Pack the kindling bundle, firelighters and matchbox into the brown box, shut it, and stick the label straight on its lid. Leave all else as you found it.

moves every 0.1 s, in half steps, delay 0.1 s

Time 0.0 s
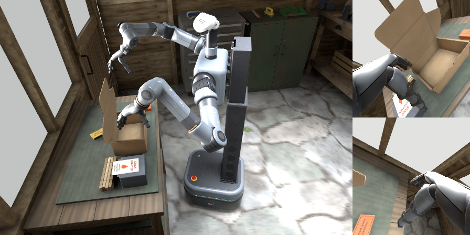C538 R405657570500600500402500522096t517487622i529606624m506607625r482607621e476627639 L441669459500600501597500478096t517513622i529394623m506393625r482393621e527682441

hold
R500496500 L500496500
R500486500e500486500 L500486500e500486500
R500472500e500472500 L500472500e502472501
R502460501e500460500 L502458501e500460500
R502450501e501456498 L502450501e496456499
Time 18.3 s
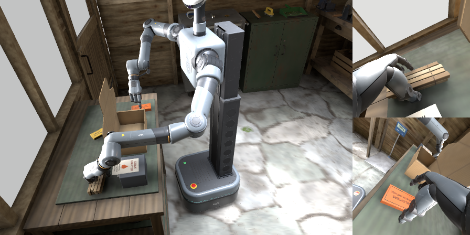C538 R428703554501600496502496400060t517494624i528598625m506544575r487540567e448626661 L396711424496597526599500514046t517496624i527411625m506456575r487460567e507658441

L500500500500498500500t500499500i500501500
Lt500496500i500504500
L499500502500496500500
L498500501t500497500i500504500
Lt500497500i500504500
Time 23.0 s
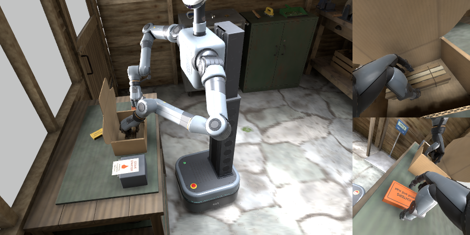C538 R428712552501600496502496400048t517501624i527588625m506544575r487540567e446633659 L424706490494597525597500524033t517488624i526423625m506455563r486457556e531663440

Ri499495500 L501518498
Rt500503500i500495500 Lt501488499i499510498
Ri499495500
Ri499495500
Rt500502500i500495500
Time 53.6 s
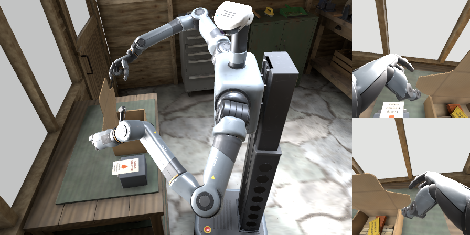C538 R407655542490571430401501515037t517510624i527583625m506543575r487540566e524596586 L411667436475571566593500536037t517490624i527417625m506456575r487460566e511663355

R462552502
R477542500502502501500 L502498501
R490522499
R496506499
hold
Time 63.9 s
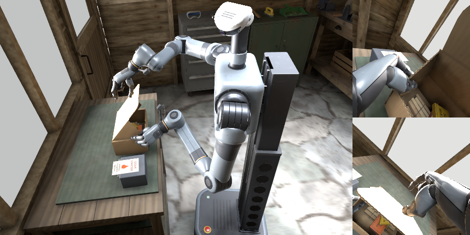C538 R425648490485599497405485474030t517514624i526578625m506544575r487540567e499626576 L435691463413543526529500596000t517465624i524450625m506455563r486457556e526698402

hold
R502502501
R519510499500502500500
R536520497501504498500
R536530497502504494500
R527538501502502492500
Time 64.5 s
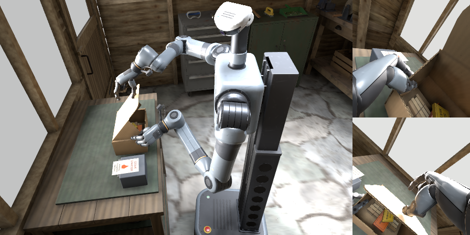C538 R429650489486599497404485476030t517514624i526578625m506544575r487540567e500627577 L435691463413543526529500596000t517465624i524450625m506455563r486457556e526698401

R516544500500500492500
R508548500500500492500t501496500
R500550500502500492500
R494548500502500494500t501496500
R488544499501500498500t501496500
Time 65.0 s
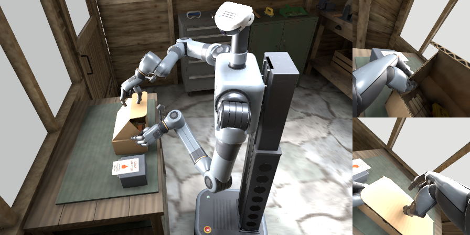C538 R433660489492600498403492476029t516515623i526578625m506544575r487540567e501630578 L435692463414543526529500596000t516465624i524450625m506455563r486457556e526698401

R485538500499500502500t501497501
R489526501
R496514501499500502500
hold
Rt500501500
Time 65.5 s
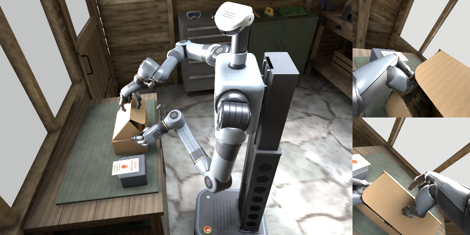C538 R431666489492600498403492476033t517511624i526578625m506544575r487540567e500633577 L435692463414543526529500596000t517465624i524450625m506455563r486457556e526698401

R496508501499500502500t500499500i500497500e503496503
R494510500498500506500t500499500i499492500
R493512502497500510500t500501500i500498500
R493516502496500513500t500507500i500498500m500500499r500500499
R493516502495500517500t500508499i500498499m500500497r500500497
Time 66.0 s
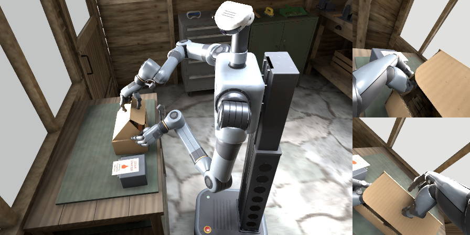C538 R431667489489599497404488476031t517511624i526573625m506544575r487540567e501633578 L435692463414543526529500596000t517465624i524450625m506455563r486457556e526697401

R493514502497500520500
R493510502496500522500t501505500m500500497r500500497
R491508502495500519500m500500497r500500497
R489508501496500515500m500500497r500501498
R491508502497500510500r500501498
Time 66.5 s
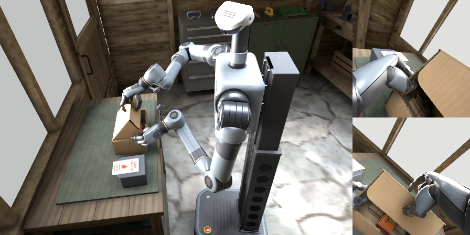C538 R429668489473596493407472477026t517515623i526571624m506544571r487540563e506638580 L435692463414543526529500596000t517465624i524450625m506455563r486457556e526697401

hold
Rt500504500
hold
hold
hold
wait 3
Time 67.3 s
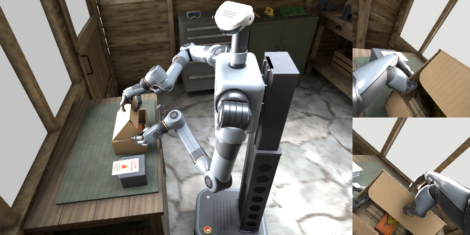C538 R429668489469595492408468477026t517515623i526571624m506544569r487541561e507640580 L435692463414543526529500596000t517465624i524450625m506455563r486457556e526697401

hold
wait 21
R498502499t500502500i500501500m500500499 L500502500t502482494i498519491
R501500498t500503500i500500501m500500498r500501499 Lt501494498i500507497
Ri500500501m500500498r500501498 L502502501t500501500i500499500
Rt501503500i500499500m500500498 L506500500t500501500
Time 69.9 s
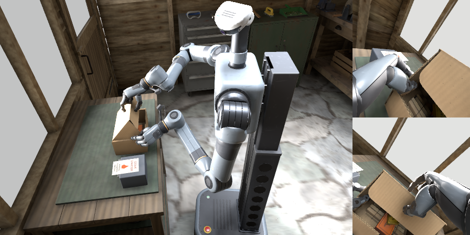C538 R429668489469595492408468477026t516516623i526572624m506544568r487541560e507640580 L435692463414543526529500596000t517466624i524449625m506455563r486457556e526697401

L522496496t500501500i500499500
L538490492t500502500i500499500
R498502499 L549484489500502500500t500505500i501493500m500501502r500500502
Rt500507499i499495499 L545484486500506500500t500510500i501486500m500501506r500501505
L516490473502518501500t500513500i502483500r500501505
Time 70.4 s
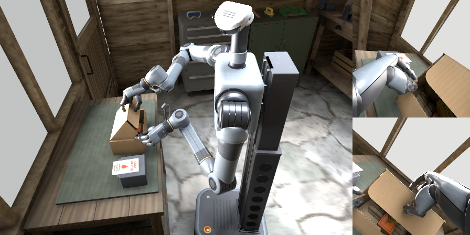C538 R429668489469595492408468477024t517517623i526572624m506544566r487542559e507640580 L443690461414544527530500595003t517470624i524446625m506455564r486457557e531697399

R500504500501500502500 L481492457502532501500t500516500i502482500m500500506r500501505e506472402
R508512500501500511500t500505500 L449484444500548500500t500516500i502484500m500500506r500501505e491446367
R516524500499500520500i499494499 L431470442495562503500t500509500m500500505r500501505e481418350
R524532503496500530500 L430458452490568506500t500503500e475396356
R528538506497500534500 L437452466487570509500t500498500e469380373
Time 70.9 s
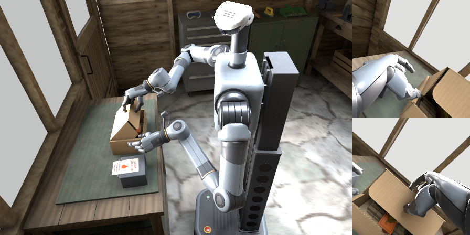C538 R431670489461592492411460478022t517519623i526571624m506544566r487542559e510643581 L437685451428543555561501579036t517491624i527420625m506456573r487459565e532686371

R528542504498500537500 L447450475486570513500e470374398
R526544503499500535500 L454452479485568517500e473380424
R520540503498500531500 L464456480484568520500e477400450
R516534502497498524500 L471462477485568523500
R508520500500498515500 L478470473487566523500
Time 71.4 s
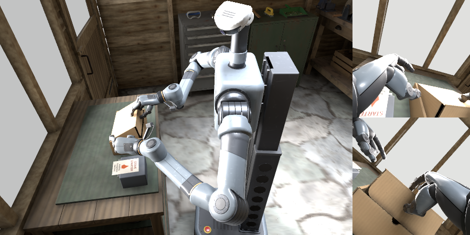C538 R437679490435575490427434480021t517520623i526571625m506544566r487542559e523657582 L425674445469546583595520525035t517489624i527419625m506456574r487460567e525655346

R502508501 L484478469489566526500
Rt500505499i499493499 L490490462490566528500
L494500455491566531500
L499510450494564529500e450516523
L505518445496564530500
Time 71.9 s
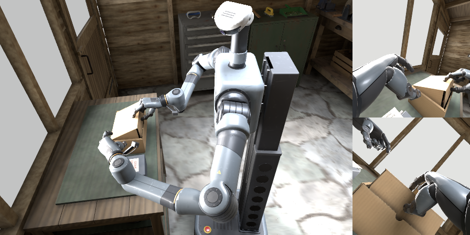C538 R438681490430571489432430480021t517520623i526571625m506544566r487542559e525659582 L424669436509553584582543464035t517489624i527419625m506456574r487460567e516649346

L508528440496564530500
L510534434496564530500
R498502499 L511538439497558526500
L511538447498550522500
L507532458498540516500
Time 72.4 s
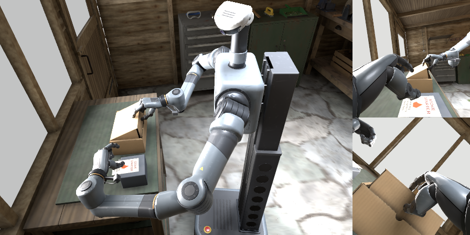C538 R438681490430571489432430480021t517520623i526571625m506544566r487542559e525659582 L428677419538562569535559427035t517489624i527419625m506456574r487460567e500653355

L507524469497530512500
L502514484498516506500
L501506496
hold
hold
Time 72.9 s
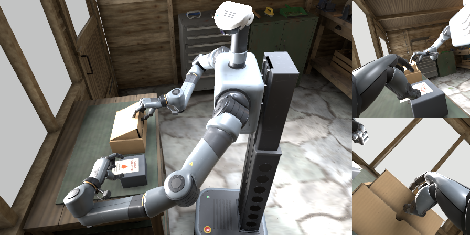C538 R438681490430571489432430480021t517520623i526571625m506544566r487542559e525659582 L430682412546567559512561422035t517489624i527419625m506456574r487460567e492653361

hold
hold
L498502501
hold
L498502501
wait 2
R502502499493512488500t500504500i499495499
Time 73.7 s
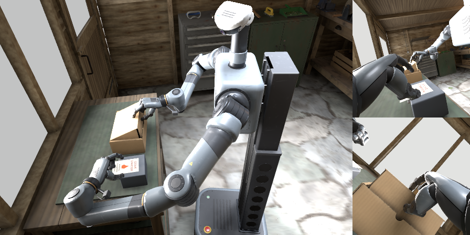C538 R438681490430571489432430480021t517519623i526570625m506544566r487542559e525659582 L429683412546567559512561421035t517489624i527419625m506456574r487460567e492653361

R505504495491522473500t500501500i500498500
R507504496497516466500t500499500i500501500e469502485
R509502498502506463500t500497500i500501500
R508504500504500462500i500502500
R508508500505500460500t500496500i500501500
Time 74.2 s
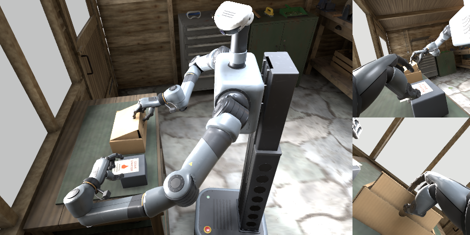C538 R440682489447585493416447490023t517519623i526573625m506544566r487542559e520660579 L429683412546567559512561421035t517489624i527419625m506456574r487460567e492653361

R508514500505500460500t500496500i500502500
R506518500504500462500t500498500e467478493
R504518499504500464500i500500499
R502516499503500466500
R501518498504500470500
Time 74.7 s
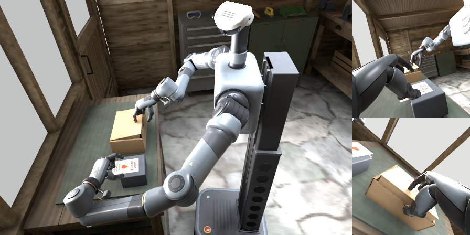C538 R442686490480598497403480488029t517515623i526578625m506544566r487542559e512654578 L429683412546567559512561421035t517489624i527419625m506456574r487460567e492653361

R500516500504500476500i500497500
R500514500502500484500
R499512502501500490500i500496500
R499508502
hold
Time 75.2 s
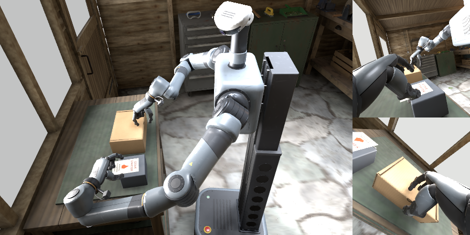C538 R443690489499600500401499487029t517515623i526577625m506544566r487542559e507653575 L429683412546567559512561421035t517489624i527419625m506456574r487460567e492653361

hold
R500506500
R500510500
R502510501501500498500
Ri500499501
